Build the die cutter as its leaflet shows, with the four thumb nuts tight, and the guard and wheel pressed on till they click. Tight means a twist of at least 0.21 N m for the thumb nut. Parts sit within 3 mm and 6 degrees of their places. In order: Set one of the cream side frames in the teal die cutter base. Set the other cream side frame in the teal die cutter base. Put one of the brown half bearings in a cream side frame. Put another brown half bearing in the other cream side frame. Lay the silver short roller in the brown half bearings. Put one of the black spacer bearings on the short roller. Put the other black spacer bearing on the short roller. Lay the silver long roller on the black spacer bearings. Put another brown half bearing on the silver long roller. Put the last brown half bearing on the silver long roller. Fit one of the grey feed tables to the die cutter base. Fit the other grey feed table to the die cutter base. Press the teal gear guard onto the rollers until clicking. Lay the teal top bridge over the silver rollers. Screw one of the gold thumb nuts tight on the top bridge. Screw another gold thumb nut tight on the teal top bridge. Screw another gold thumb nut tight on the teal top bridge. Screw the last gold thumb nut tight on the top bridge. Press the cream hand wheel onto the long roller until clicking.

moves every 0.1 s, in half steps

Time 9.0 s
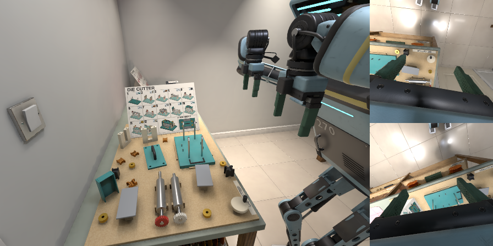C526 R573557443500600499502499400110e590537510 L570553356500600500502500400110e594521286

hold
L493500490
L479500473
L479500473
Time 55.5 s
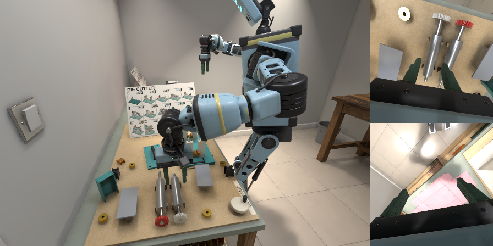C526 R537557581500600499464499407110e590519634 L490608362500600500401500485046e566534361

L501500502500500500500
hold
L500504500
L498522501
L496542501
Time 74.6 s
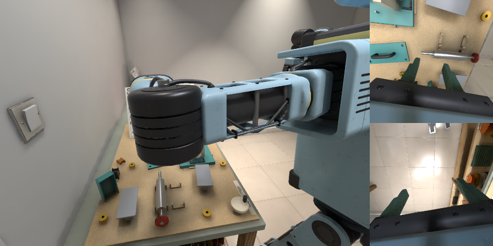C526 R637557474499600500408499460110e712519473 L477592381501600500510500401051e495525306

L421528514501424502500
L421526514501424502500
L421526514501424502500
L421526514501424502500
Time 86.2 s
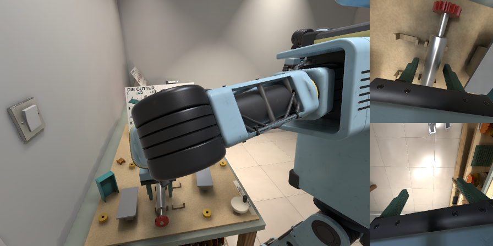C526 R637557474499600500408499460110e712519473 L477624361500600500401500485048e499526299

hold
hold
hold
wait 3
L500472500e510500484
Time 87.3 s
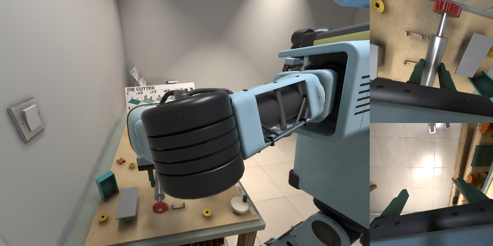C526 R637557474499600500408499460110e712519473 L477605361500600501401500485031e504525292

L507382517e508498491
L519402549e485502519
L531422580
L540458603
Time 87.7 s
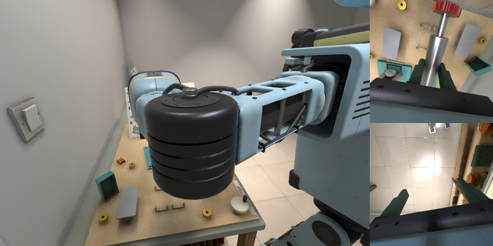C526 R637557474499600500408499460110e712520473 L482584370500600500401500485031e502525295

L544480614
L548494615
L547498613
L547500613
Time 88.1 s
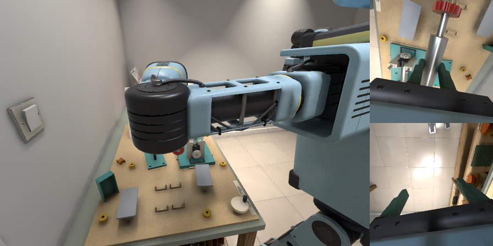C526 R637557474499600500408499460110e712519473 L492582396500600500401500485031e490527318

L548498615
L548496615e483504620
L545502614e493500619
L542522602e503508610
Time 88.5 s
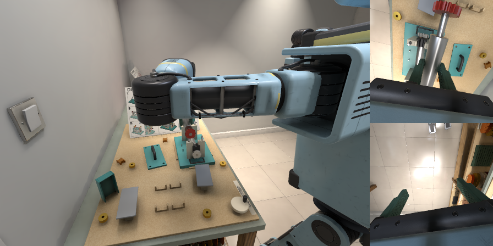C526 R637557474499600500408499460110e712519473 L502582421500600500401500485031e486528345

L537548587e509520596
L523558556e508522558
L510556524e504520526
L501534504e502512506
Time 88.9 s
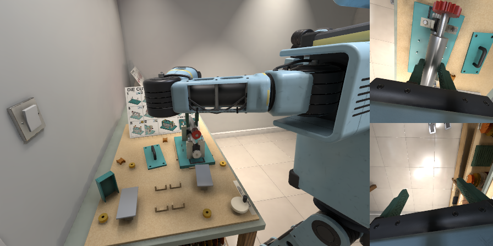C526 R637557474499600500408499460110e712519473 L508592434500600500401500485031e487533359

L499510498
hold
hold
hold
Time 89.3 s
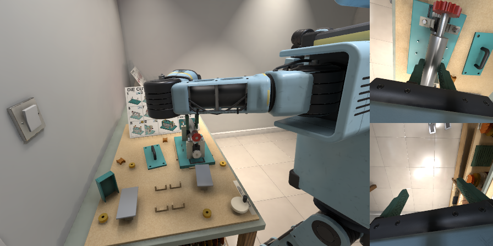C526 R637557474499600500408499460110e712519473 L508595434500600500401500485031e487533359

hold
L501518497499500498500
L501536496
L501536497
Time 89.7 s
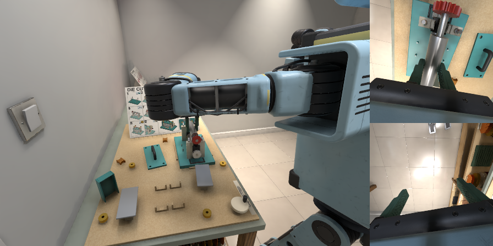C526 R637557474499600500408499460110e712519473 L508600434501600500401501485031e488535359

L500524500
L502518499
L501516497
L499516498
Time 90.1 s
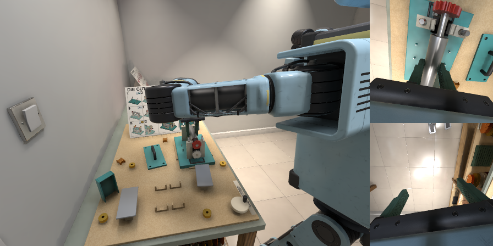C526 R637557474499600500408499460110e712519473 L508605434501600500401501485031e488537360

L500516500
L500508500
hold
hold
hold
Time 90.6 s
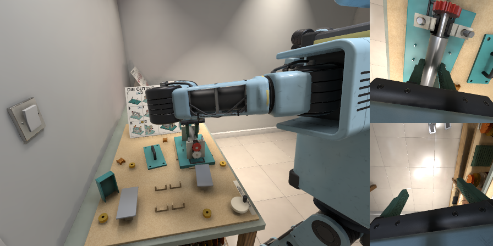C526 R637557474499600500408499460110e712519473 L508607434501600500401501485031e488538360

hold
L500500500500500500515
hold
hold
hold
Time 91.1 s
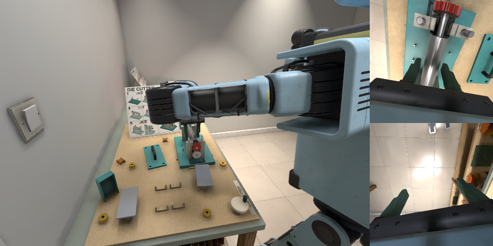C526 R637557474499600500408499460110e712519473 L508607434501600500401501485046e488538360

L502484499
L502454499
L493428504500494500513
L483414514500484500500e497466505
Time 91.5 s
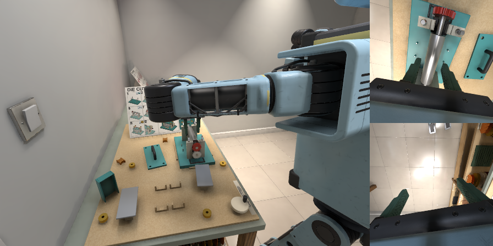C526 R637557474499600500408499460110e712519473 L508598434501600500401501483048e488535359

L470424524500466500500e501468516
L457450536498446501500
L446474544498432501500
L443492545500430500500
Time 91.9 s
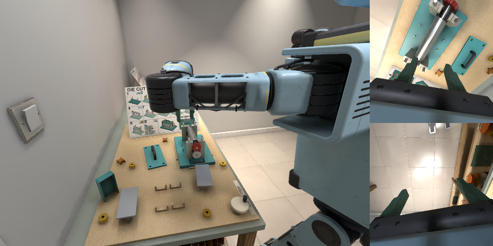C526 R637557474499600500408499460110e712519473 L499586442501600500415500448059e488531364

L441498547500430500500
L441502547501430502500
L443510547501430502500e517498547
L443520545501428502500
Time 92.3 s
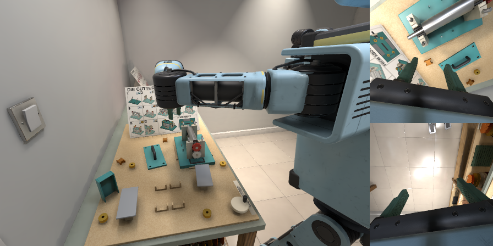C526 R637557474499600500408499460110e712519473 L488586451501600500448500414059e492531374

L449534539501428502500
L459554531501430502500
L473574521501444502500
L485594511501468502500
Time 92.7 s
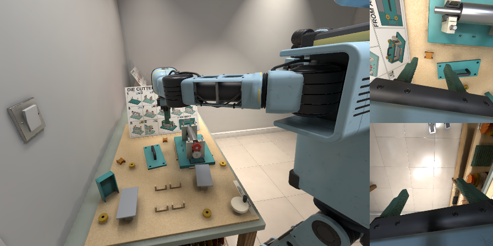C526 R637557474499600500408499460110e712519473 L477598459501600499504499400059e497536384

L494594506501488502500
L499578503
L500550500
hold
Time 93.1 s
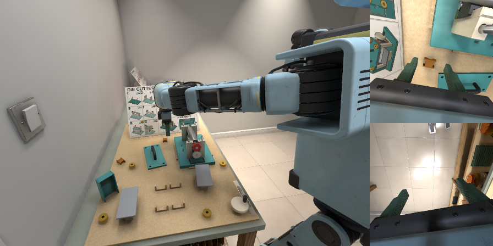C526 R637557474499600500408499460110e712519473 L476615460501600499509499400059e500544388

L500504500
hold
hold
hold
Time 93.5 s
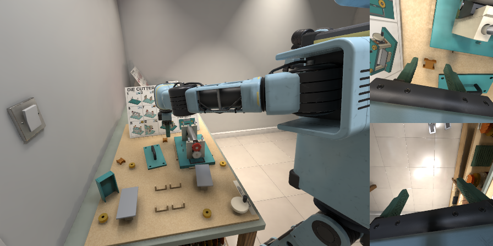C526 R637557474499600500408499460110e712519473 L477615460500600500509500400059e500544388

L498520501e503502503
L498542501502500499500e509512510
L500546500
L501536502
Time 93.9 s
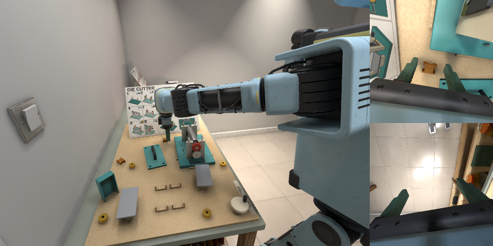C526 R637557474499600500408499460110e712519473 L476622460501600501509501400059e502547389

L502524499
hold
hold
L500500500500500500461
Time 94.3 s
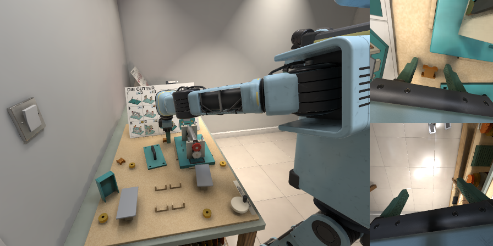C526 R637557474499600500408499460110e712519473 L476625460501600501509501400059e503548390

hold
hold
hold
hold
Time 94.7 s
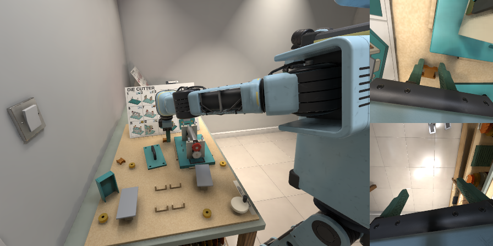C526 R637557474499600500408499460110e712519473 L476625460501600501509500400033e503548390

hold
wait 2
L500472500
L500440500
L498408501
